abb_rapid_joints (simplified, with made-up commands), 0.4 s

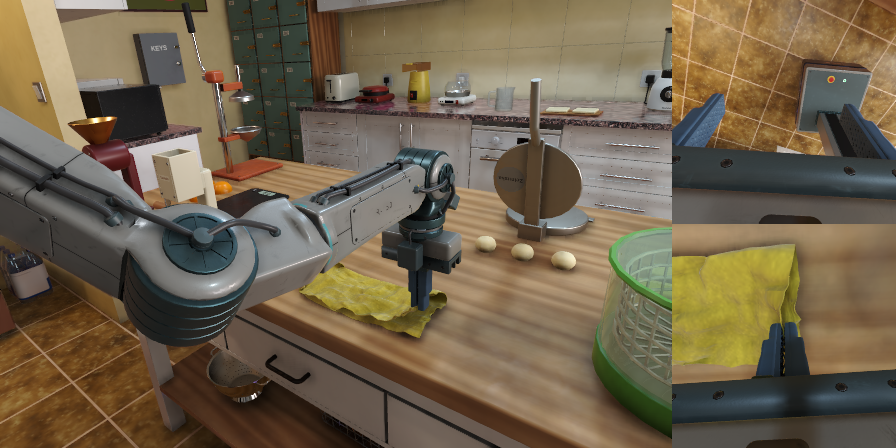R joints 15 55 68 52 -92 -4, 490 -701 41, 0 0 -100, -24 -97 0, 2. L joints -19 144 123 130 -47 26, 451 377 336, 0 0 -100, 0 -100 0, 110. Torso joints 858. Camera -95 -826 427, 84 38 -38, 38 -92 -6
T_ROB_R: MoveAbsJ [14.8,54.8,68.1,52.0,-91.6,-3.9], v10, fine, tool0;
T_ROB_R: g_MoveTo 1.6;
T_ROB_L: MoveAbsJ [-19.2,143.6,122.5,129.5,-46.6,26.1], v10, fine, tool0;
T_ROB_L: g_MoveTo 110.0;
Set_torso [857.8];

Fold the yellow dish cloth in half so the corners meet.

T_ROB_R: MoveAbsJ [14.7,53.9,66.1,51.5,-89.7,-5.3], v30, fine, tool0;
T_ROB_R: g_MoveTo 0.0;
T_ROB_L: MoveAbsJ [-19.2,143.7,122.5,129.6,-46.6,26.1], v10, fine, tool0;
